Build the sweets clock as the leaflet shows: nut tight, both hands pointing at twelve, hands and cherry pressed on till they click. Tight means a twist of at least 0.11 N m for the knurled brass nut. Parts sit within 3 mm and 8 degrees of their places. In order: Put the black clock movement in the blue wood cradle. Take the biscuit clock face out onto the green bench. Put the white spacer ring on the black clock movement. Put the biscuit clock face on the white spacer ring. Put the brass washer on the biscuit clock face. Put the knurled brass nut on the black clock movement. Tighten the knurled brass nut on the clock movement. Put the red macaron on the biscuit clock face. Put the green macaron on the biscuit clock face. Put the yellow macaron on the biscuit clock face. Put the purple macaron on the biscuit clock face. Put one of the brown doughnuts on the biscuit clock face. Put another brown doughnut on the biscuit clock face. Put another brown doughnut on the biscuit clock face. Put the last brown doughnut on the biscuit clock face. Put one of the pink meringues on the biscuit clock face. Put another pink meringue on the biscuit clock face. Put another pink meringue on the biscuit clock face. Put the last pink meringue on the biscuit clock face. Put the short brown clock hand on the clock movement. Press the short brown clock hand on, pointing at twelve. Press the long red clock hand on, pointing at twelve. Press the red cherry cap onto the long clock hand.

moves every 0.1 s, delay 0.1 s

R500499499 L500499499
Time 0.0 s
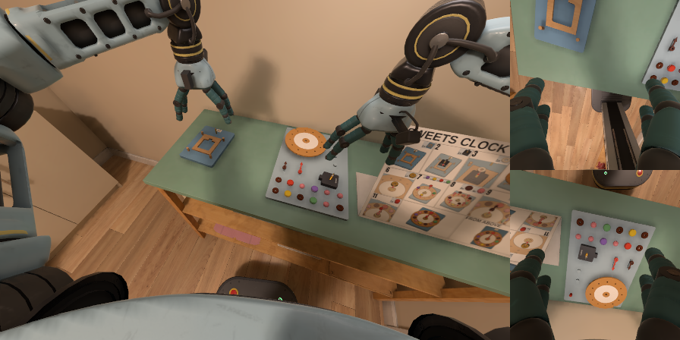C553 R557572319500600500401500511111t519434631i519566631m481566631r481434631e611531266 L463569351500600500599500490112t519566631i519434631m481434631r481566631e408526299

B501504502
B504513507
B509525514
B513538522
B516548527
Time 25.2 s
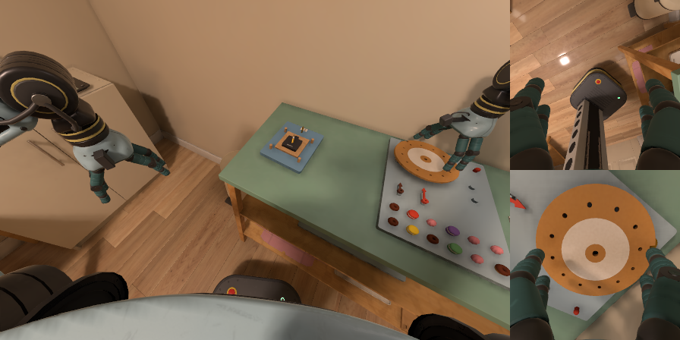C553 R638595342500600499493501600111t519434631i519566631m481566631r481433631e612545270 L426584308500600500583500556112t519566631i519434631m481434631r481566631e372549257

R497515499
R498515499
R498513499
R499511499
R499508499
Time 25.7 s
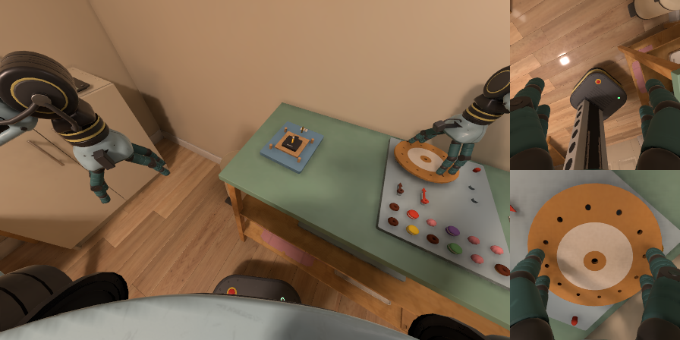C553 R637601343499600500493500600111t519434631i519566631m481566631r481433631e613548270 L426584308500600500583500556112t519566631i519434631m481434631r481566631e372549257

R500506498
R499503498500502500500
R498501497500506500500
R497500495500513500500r500501500
R496500492500519500500i500499500
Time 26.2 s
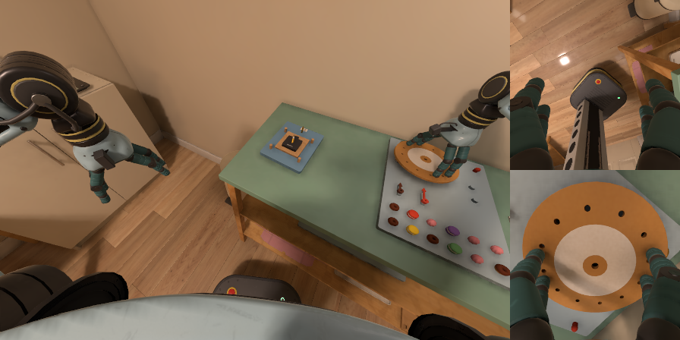C553 R637603342499600500495500600111t519434631i519567631m481566631r481433631e613548269 L426584308500600500583500556112t519566631i519434631m481434631r481566631e372549257

R495500490500526500500
R494500488500530500500
R493500487500532500500
R493500487500533500500t500499500
R494500488500531500500i500500501m500499501r500500501e506497487
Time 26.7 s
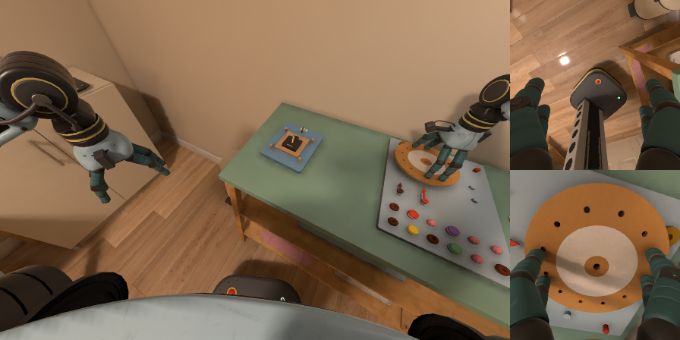C553 R634603338500600500534500594111t519434631i519566631m481567631r481434631e617549263 L426584308500600500583500556112t519566631i519434631m481434631r481566631e372549257

R494500490500528500500
R495501492500521500500
R497501494500515501500t500501500
R498501496m500499500
hold
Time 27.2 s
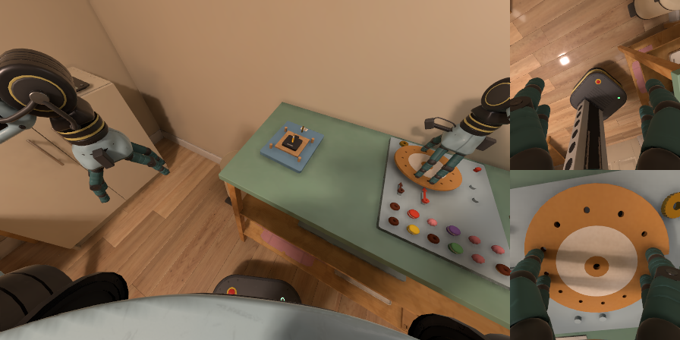C553 R632602335500600500563500577111t519434631i519566631m481566631r481434632e619547259 L426583308500600500583500556112t519566631i519434631m481434631r481566631e372548258

R500501499500501500500
R500501499r500500499
Ri500499499
hold
R500500499
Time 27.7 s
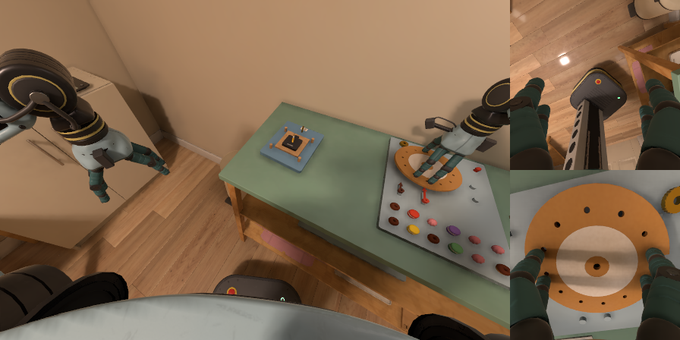C553 R632602335500600500565500576111t519434631i519566631m481566631r481434631e619547259 L426583308500600500583500556112t519566631i519434631m481434631r481566631e372549258

R500498499m500498501
R500496499
R500493499i500500501
R499488499
R499482499m500501499
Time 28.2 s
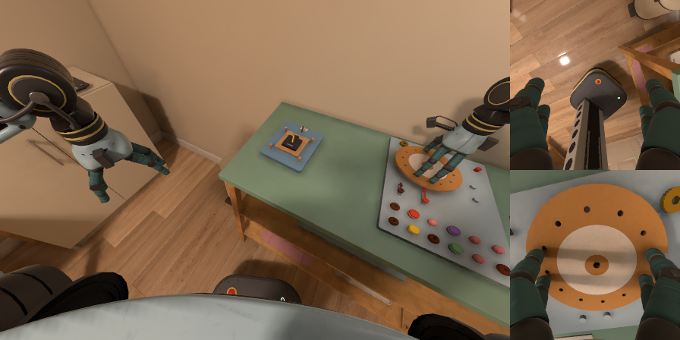C553 R632600335500600500565500576111t519434631i519566631m481565632r481434631e619547259 L426583308500600500583500556112t519566631i519434631m481434631r481566631e372549257

R490473502
R477464508
R459463514m500501500
R443470520
R432481523
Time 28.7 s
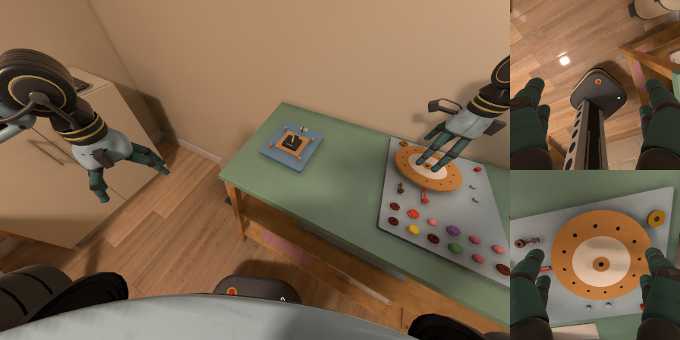C553 R621588339500600501565500576111t519434631i519566631m481566631r481434631e617543263 L426583308500600500583500556112t519566631i519434631m481434631r481566631e372548258

R427491525e481491530
R425496526
R425499526
R424500526
R424500526
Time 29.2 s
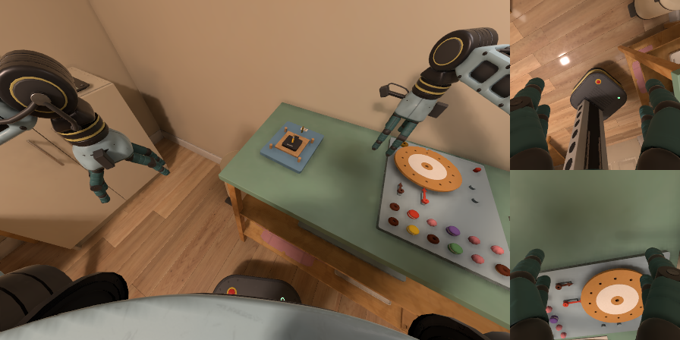C553 R594586349500600500565500576111t519434631i519566631m481566631r481434631e610541272 L426584308500600500583500556112t519566631i519434631m481434631r481566631e372549257

R424500526e460495536
R425499525
R430499523
R437499521
R450500517
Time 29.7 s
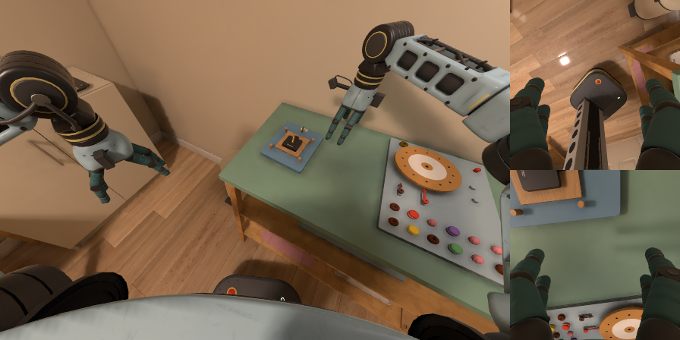C553 R562586360500600500565500576111t519434631i519566631m481566631r481434631e590540289 L426584308500600500583500556112t519566631i519434631m481434631r481566631e372549257

R465500512
R479500507
hold
hold
hold
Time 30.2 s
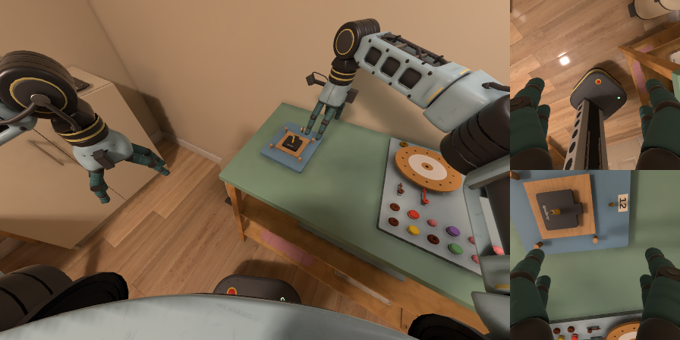C553 R552586364500600500565500576111t519434631i519566631m481566631r481434631e582540293 L426584308500600500583500556112t519566631i519434631m481434631r481566631e372549257

hold
hold
hold
hold
R502499498
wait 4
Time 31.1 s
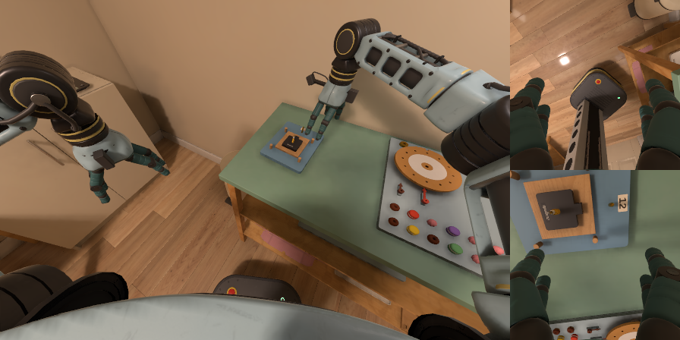C553 R552586364500600500565500576111t519434631i519566631m481566631r481434631e582540293 L426584308500600500583500556112t519566631i519434631m481434631r481566631e372549257

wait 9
B500497495
B499487481
R502500499 B497474463
B496465450
B496462446
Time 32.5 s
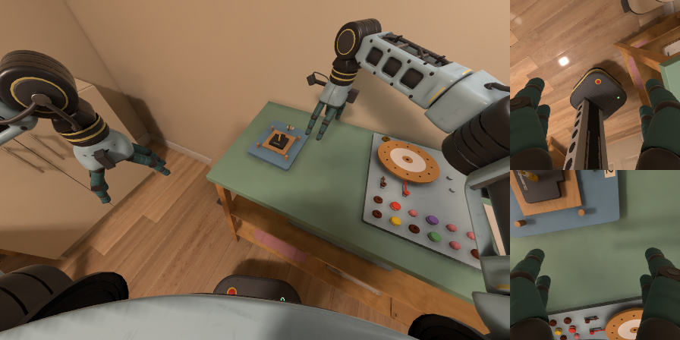C553 R553586364500600500565500576111t519434631i519566631m481566631r481434631e584540293 L427584308500600500583500556112t519566631i519434631m481434631r481566631e373548257

B496466451
B497475464
B499488482
B501492487
B504484475
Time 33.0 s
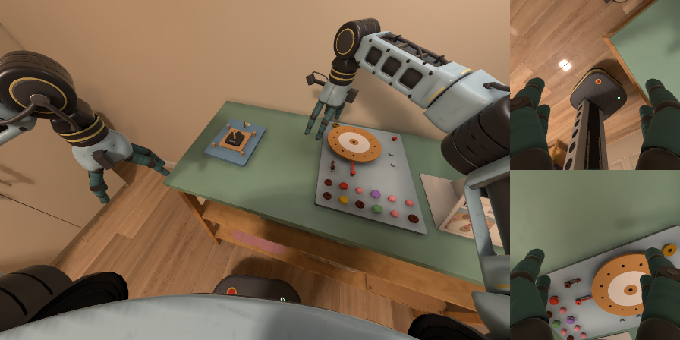C553 R552586364500600500565500576111t519434631i519566631m481566631r481434631e582540294 L426584308500600500583500556112t519566631i519434631m481434631r481566631e372549257

B507472458
B509464447
B509463445
B508468452
B505479468
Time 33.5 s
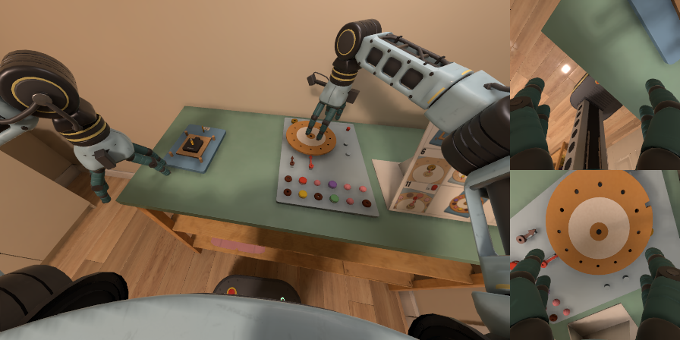C553 R552587363499600500565501576111t519434631i519566631m481566631r481434631e580540293 L425583307499600500583501556112t519566631i519434631m481434631r481566631e370549256

B502492486
hold
hold
hold
hold
